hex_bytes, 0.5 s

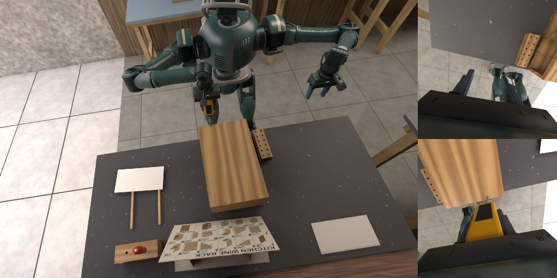R -68 796 606, 0 100 -2, -99 0 -15, 42. L 418 791 640, -2 100 -2, -99 -2 -14, 58. Base. Camera 1105, -7 87 48, 100 8 0

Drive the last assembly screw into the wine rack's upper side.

7FC80182A800800800B52800800800800800800789800800800
